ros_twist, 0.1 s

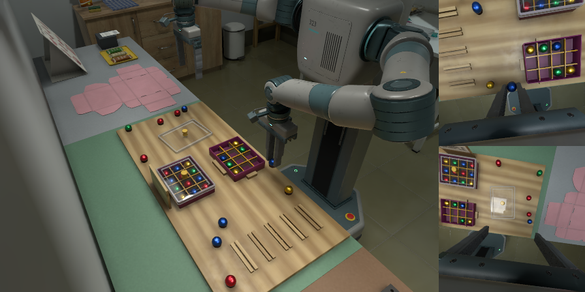R 500 -295 266, 0 0 -100, 0 -100 0, 128. L 438 145 102, 0 1 -100, 0 -100 -1, 27. Base. Camera 965 698 791, -39 -66 -64, -85 53 -3

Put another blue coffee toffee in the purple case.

right_twist: {linear: {x: 0.000, y: -0.003, z: -0.001}, angular: {x: 0.00, y: 0.00, z: 0.00}}
right_gripper: {position: 0.128}
left_twist: {linear: {x: 0.021, y: -0.231, z: -0.016}, angular: {x: 0.00, y: 0.00, z: 0.00}}
left_gripper: {position: 0.022}
cmd_vel: {linear: {x: 0.000, y: 0.000}, angular: {z: 0.00}}
